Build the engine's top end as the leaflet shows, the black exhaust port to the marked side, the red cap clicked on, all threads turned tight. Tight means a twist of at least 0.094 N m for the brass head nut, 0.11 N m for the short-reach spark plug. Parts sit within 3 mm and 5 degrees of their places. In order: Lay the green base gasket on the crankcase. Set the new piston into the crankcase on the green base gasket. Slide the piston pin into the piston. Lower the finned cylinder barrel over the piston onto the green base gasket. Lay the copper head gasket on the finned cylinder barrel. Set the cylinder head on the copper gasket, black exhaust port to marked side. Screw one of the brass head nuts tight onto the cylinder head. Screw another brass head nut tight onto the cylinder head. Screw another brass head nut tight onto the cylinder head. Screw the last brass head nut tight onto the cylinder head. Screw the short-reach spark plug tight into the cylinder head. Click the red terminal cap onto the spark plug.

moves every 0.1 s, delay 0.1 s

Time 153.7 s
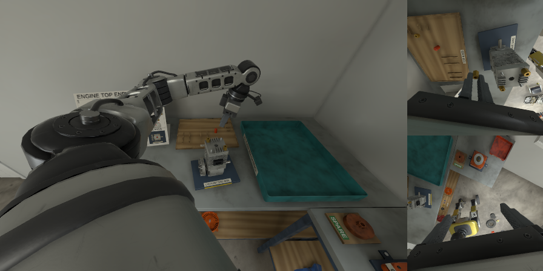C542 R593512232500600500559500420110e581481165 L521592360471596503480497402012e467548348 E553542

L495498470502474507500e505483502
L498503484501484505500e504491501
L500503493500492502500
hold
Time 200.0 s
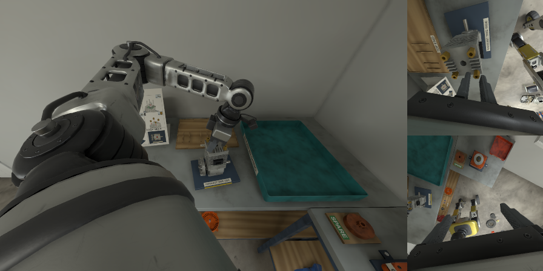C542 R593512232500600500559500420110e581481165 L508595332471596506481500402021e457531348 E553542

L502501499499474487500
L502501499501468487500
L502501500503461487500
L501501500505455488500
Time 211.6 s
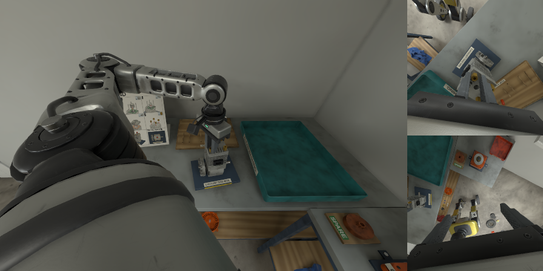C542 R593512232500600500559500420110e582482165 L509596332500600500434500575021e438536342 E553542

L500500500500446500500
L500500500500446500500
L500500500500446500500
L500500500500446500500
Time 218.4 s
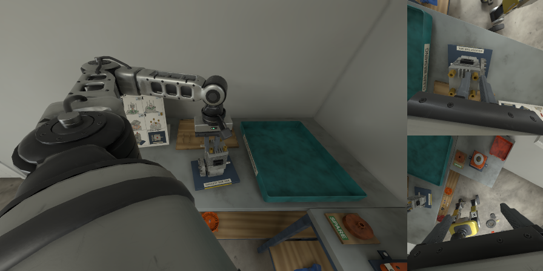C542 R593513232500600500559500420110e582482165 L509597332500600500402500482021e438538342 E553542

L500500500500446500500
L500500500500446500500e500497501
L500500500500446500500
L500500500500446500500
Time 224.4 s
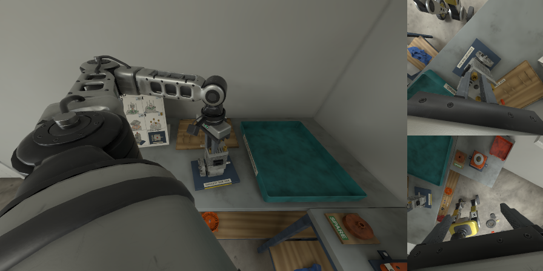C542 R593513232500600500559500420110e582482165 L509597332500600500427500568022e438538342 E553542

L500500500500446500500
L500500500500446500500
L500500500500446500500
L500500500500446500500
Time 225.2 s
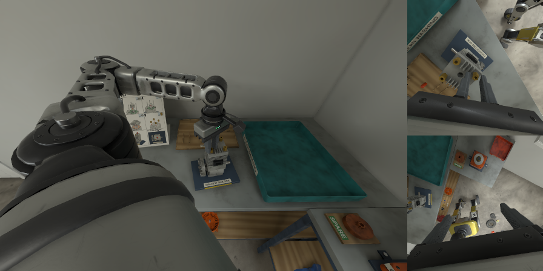C542 R593513232500600500559500420110e582482165 L509597332500600501430500428022e438538342 E553542

L500500500499446500500
L500500500500446500500
L500500500500446500500
L500500500500446500500
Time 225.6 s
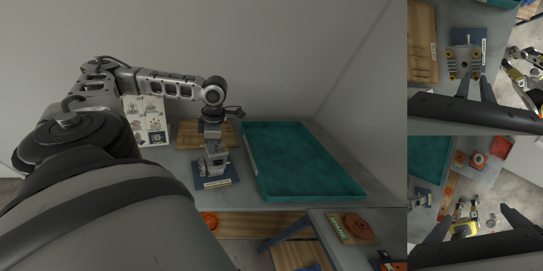C542 R593513232500600500559500420110e582482165 L509597332500600500505500400022e438538342 E553542

L500500500500446500500
L500500500500446500500
L500500500500446500500
L500500500500446500500
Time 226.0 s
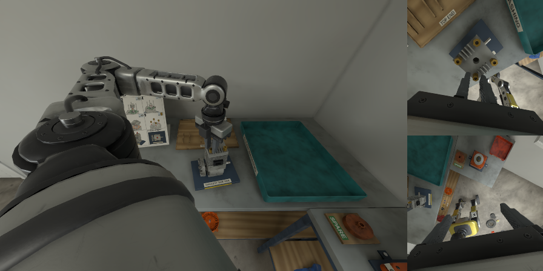C542 R593513232500600500559500420110e582482165 L509597332500600500577500436022e438538342 E553542

L500500500500446500500e500497500
L500500500500446500500
L500500500500447500500
L500500500500453500500
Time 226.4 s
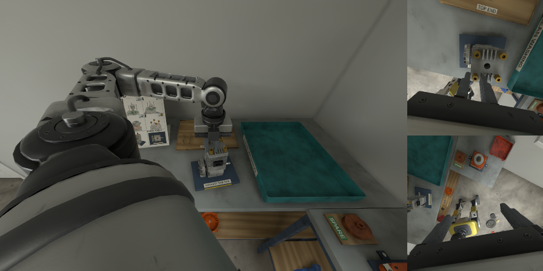C542 R593514232500600500559500420110e583482165 L509598332500600500599500512022e438539342 E553542

L500500500500461500478
L500500500500477500500
L500500500500492500500
hold
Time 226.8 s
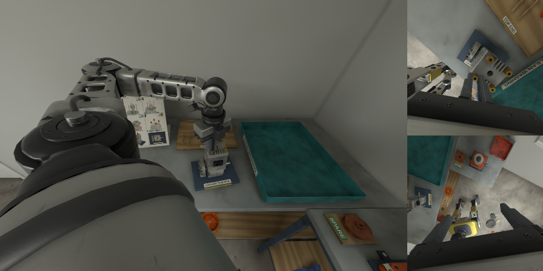C542 R593514232500600500559500420110e583482165 L509598332500600500583500556012e438539342 E553542

L500500500500504500500
L500500500500524500500
L500500500500546499500
L500500500500556499500
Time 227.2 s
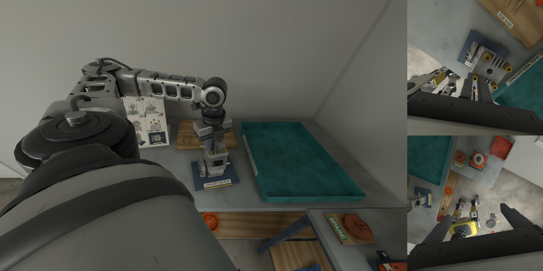C542 R593514232500600500559500420110e582482165 L509598332500600500597500524012e438539342 E553542

L500500500500557500500
L500500500500557500500
L499500500500557500500
L499500500500557500500
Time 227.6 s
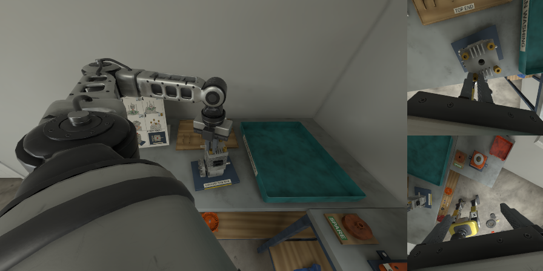C542 R593514232500600500559500420110e582482165 L509598332500600500587500450012e438539342 E553542

Re500501500 L499500500500557500500e500497500
L499500500500558500500
L498500501500558500500
L498500501501557501500
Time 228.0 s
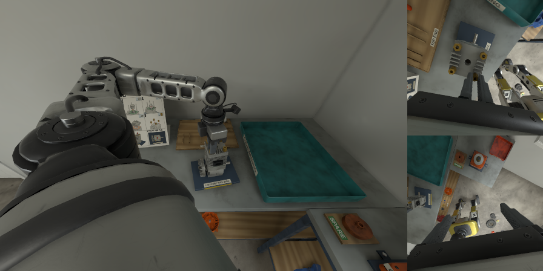C542 R593514232500600500559500420110e582482165 L509597332501600500517499401012e438538342 E553542

L498500501501557501500
L498500502500557500500
L498500502500557500500
L498500502501557500500
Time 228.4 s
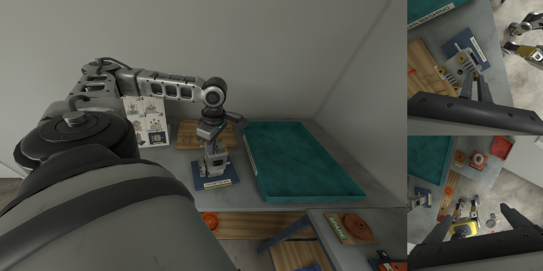C542 R593514232500600500559500420110e582482165 L509598332500600499428500431012e438539342 E553542

L499500502501553500500
L499500503501533500500
hold
hold
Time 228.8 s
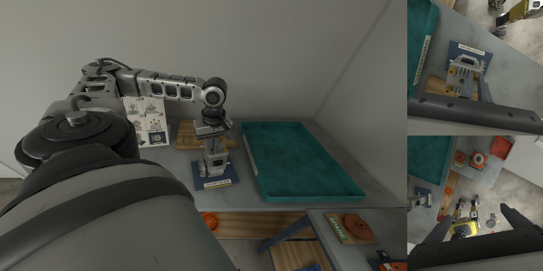C542 R593514232500600500559500420110e582482165 L509598332500600499403500475012e438539342 E553542

hold
L499500503501514500500
L499500503501528500500
L499500503501533500500
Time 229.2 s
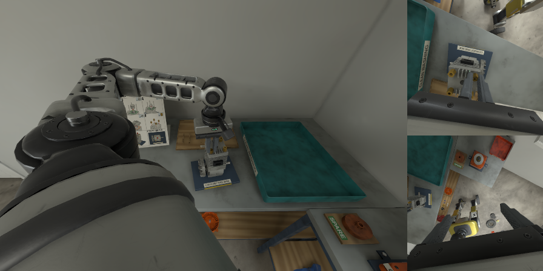C542 R593514232500600500559500420110e582482165 L509598331500600499400500496012e438539342 E553542

L500500503501534500500
L500500503501534500500
L500500503501532500500
L500500502501520500500
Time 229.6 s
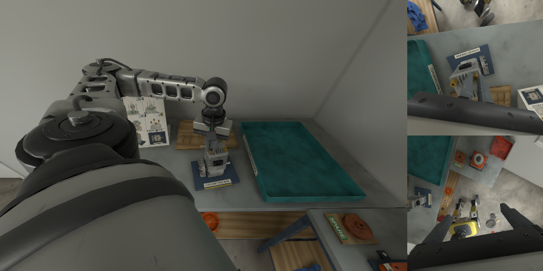C542 R593513232500600500559500420110e583482165 L509598332500600499408500539013e438539342 E553542

hold
L500500501500502500500
hold
hold
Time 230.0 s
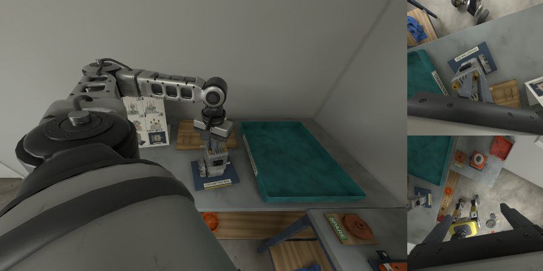C542 R593514232500600500559500420110e583482165 L509598332500600500414500550013e438539342 E553542

L500500501501500500510
L500500501501500500508
hold
hold
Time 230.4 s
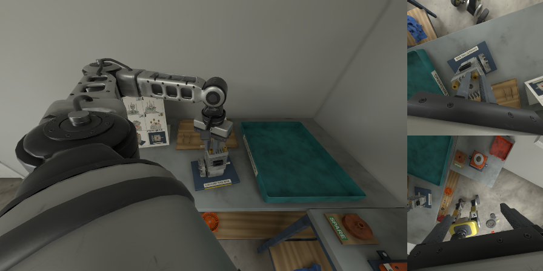C542 R593513232500600500559500420110e583482165 L509598332500600500414500550021e438539342 E553542

L500499500
L500491501501496500500
L500484502502488500500
L502484509505472499500
L505488518509456498510
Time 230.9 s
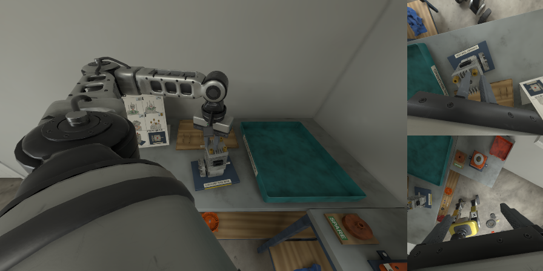C542 R593513232500600500559500420110e583482165 L509593333500600503407499538021e438539342 E553542

L509491531511449496500
L511492542511448494500
L514494549510452493500e513499505
L515496552510456492500e517497507
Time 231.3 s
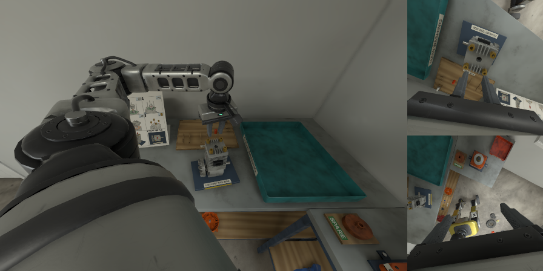C542 R593513232500600500559500420110e583482165 L514589348499598518407506464031e441539344 E553542

L516497554510460491500e517500506
L515498554510461490500
L515499553511457487500
L516498553512453484500
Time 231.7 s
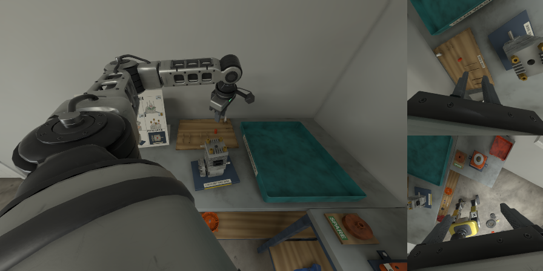C542 R593513232500600500559500420110e583482165 L521588372497595531448525418031e449539346 E553542

L516498553513452481500
L515499552513452479500
L515499553513456478500
L516499553512460478500e528503503
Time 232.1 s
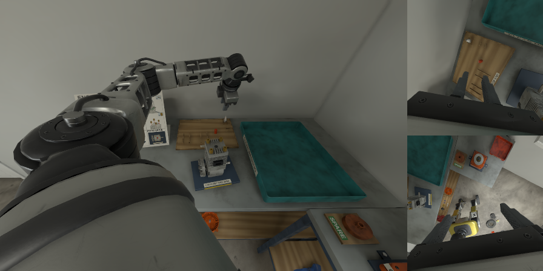C542 R593513232500600500559500420110e583482165 L528587395496589546524545414031e459541348 E553542

L517500554512461477500
L516501554512462476500
L515505551513461473500
L514507546514460470500
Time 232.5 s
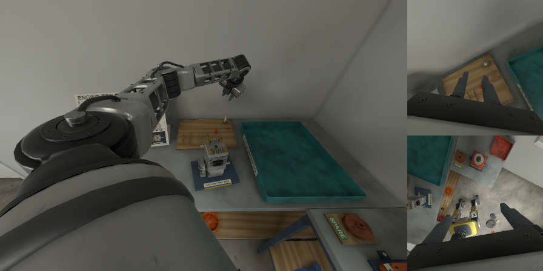C542 R593513232500600500559500420110e582482165 L535587418495582558581537454031e474544349 E553542

L511509536514463470500
L508511526512469473500
L505514516508482483500
L503515509
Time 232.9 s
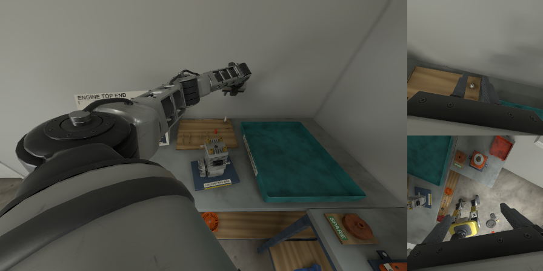C542 R593513232500600500559500420110e582482165 L539592432494573568600502506031e488548346 E553542

L502510504
hold
hold
L500500500500500500500
hold
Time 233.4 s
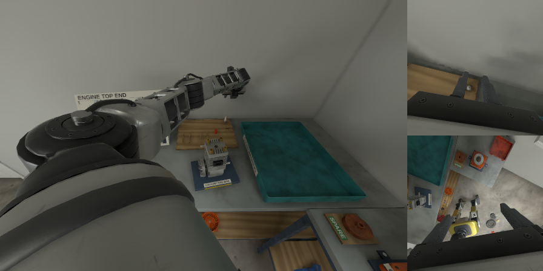C542 R593513232500600500559500420110e583482165 L539595434495572569600500508031e491550345 E553542

hold
R500504500e500504500 L500504500e500501500
R500511500e500510500 L500510500e500508500
R500517500e500517500 L500517500e500516500
R500522500e501521499 L500523500e501521500
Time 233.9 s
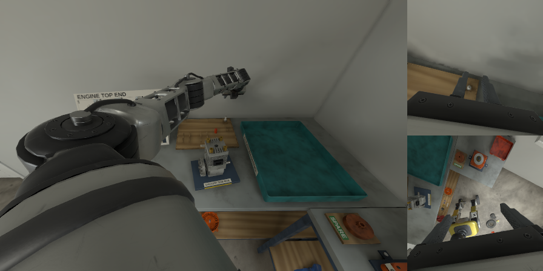C542 R594514232500600500559500420110e583484165 L539596434495572569600500508031e492551345 E553542

R500524500e501522499 L500525500e501522499
R500523500e501521499 L500523500e501522499
R500521500e501520500 L500521500e501520500
R500518500e500519500 L500518500e500518500
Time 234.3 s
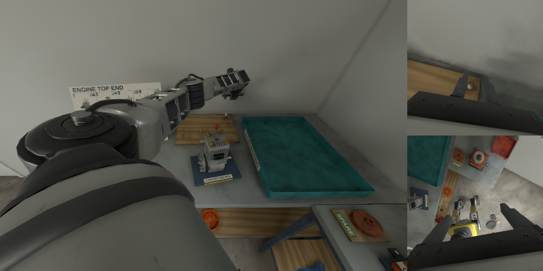C542 R593515232500600500559500420110e583484164 L539597434494572569600500508031e492552345 E553542

R500518500e499519500 L500517500e500518500
R500519500e500519500 L500518500e500519500
R500518500e500519500 L500518500e500519500
R500518500e500519500 L500519500e500519500
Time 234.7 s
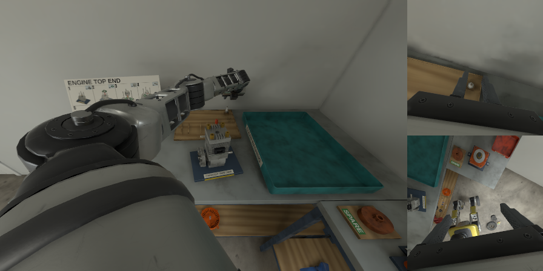C542 R593515232500600500559500420110e583483164 L539597434494572569600500508031e492550345 E553542

R500519500e500519500 L500519500e500519500
R500517500e499518501 L500516500e499518501
R500510500e498515502 L500510500e499514501
hold
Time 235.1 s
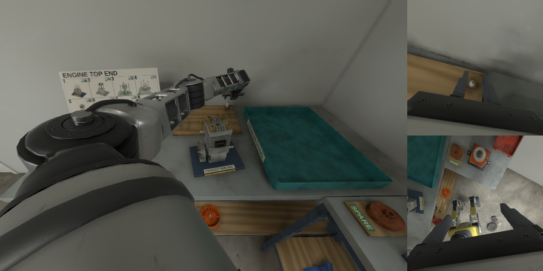C542 R594514232500600500559500420110e583483165 L540596434495572569600500508031e492551345 E553542

hold
hold
hold
hold
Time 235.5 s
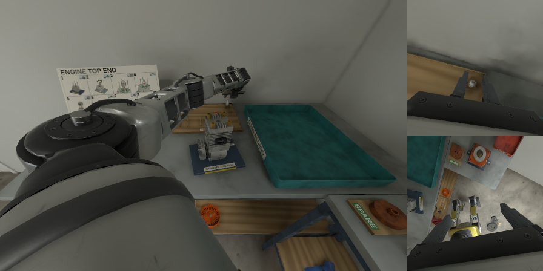C542 R593513232500600500559500420110e583482165 L539595434494572569600500508031e492550345 E553542

L500509499500499500500
L500517499
L500521499500499500500
L500520500
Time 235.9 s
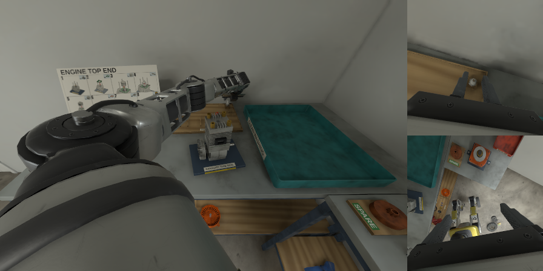C542 R593513232500600500559500420110e583482165 L539600434494572569600500509031e493551344 E553542

L500516500
L499511500
L500505500
hold
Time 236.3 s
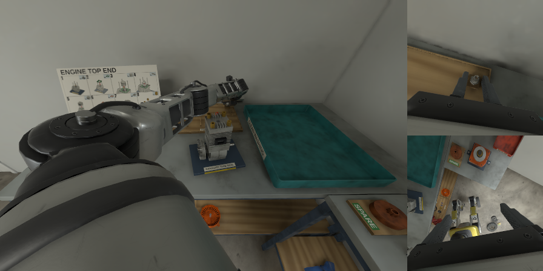C542 R593513232500600500559500420110e583482165 L539606434493572569600500510031e495554343 E553542

hold
L500500500500500500479
hold
hold
hold
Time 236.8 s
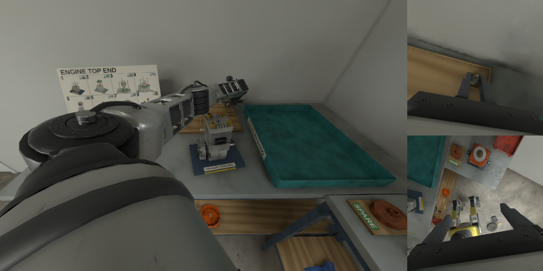C542 R593513232500600500559500420110e583482165 L539606434494572569600500510018e496554343 E553542

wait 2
L500488500499501501500
L500475498498504501500
L500462492495512501500
L498455485491520502500
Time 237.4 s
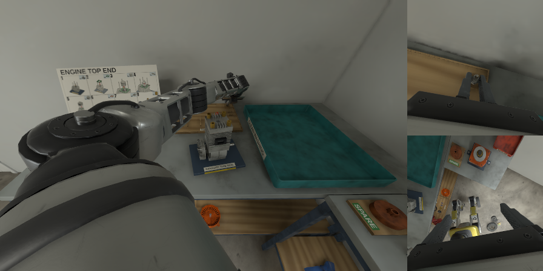C542 R593513232500600500559500420110e583482165 L540601433495573569600501507018e492552344 E553542

L496455475490524503500e454481510
L494459465492525502500e451483507
L491467457493523501500e450488502
L489473453494521500500e452489498
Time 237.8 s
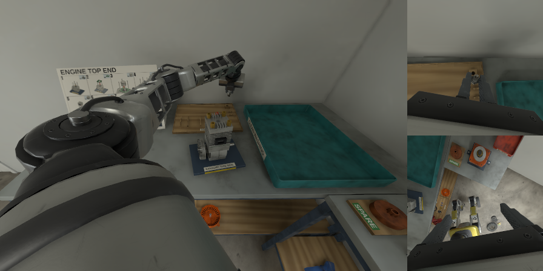C542 R593513232500600500559500420110e583482165 L537580420516581556595503469018e467543349 E553542

L488478450496520500500
L487481448497519500500
L487484447497519499500
L487485447498520498500
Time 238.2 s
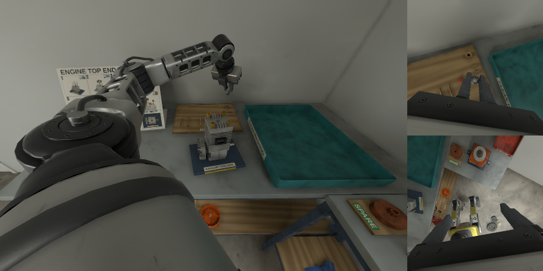C542 R593513232500600500559500420110e583482165 L532571401529583547584501446018e452541347 E553542

L487485447499520497500
L488485446500520497500
L488485446500518497500
L487485447500516496500
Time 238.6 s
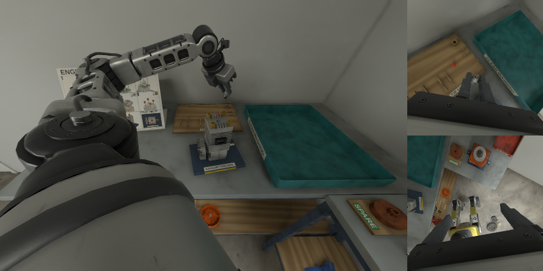C542 R593513232500600500559500420110e583482165 L525563375546582534561498421018e431536338 E553542

L487486447501515496500
L487487447502515496500
L488489449503517494500
L489493455504519493500e469498467
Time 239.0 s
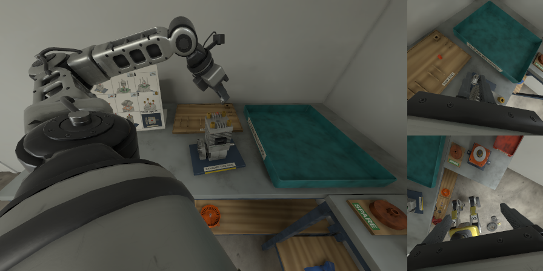C542 R593513232500600500559500420110e583482165 L520558355556579526545498411018e420533330 E553542

L493499468503516494500
L497504481502511495500
L499504491501506497500
hold
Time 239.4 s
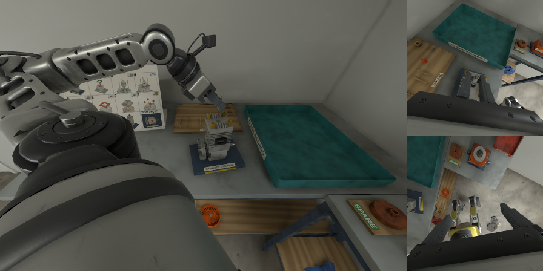C542 R593513232500600500559500420110e583482165 L516558340568572515522500402018e409532317 E553542

hold
hold
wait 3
L499508500
L498515500
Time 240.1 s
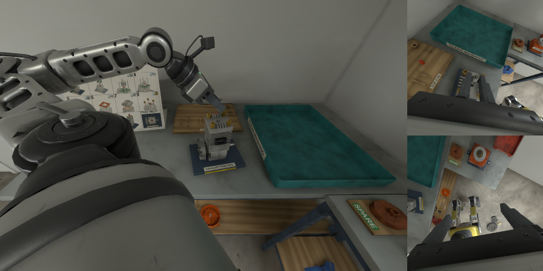C542 R593513232500600500559500420110e583482165 L516558340568572515521500402018e409532317 E553542

L498515500
L498511500
L499509499
L500508499
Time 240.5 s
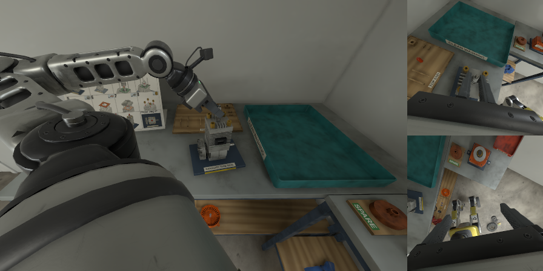C542 R593513232500600500559500420110e583482165 L515564340568572515521500402018e408531315 E553542

L500505500
hold
hold
L500504501
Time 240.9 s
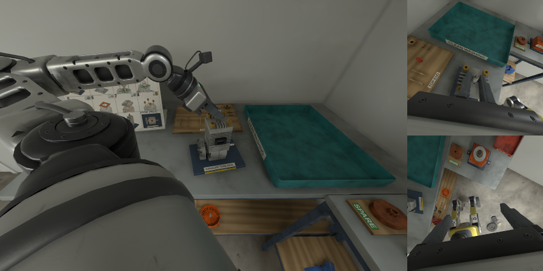C542 R593514232500600500559500420110e583482165 L515565340569571515521500402018e407531315 E553542

L499503502
hold
R500500501 L498502501
L498502499
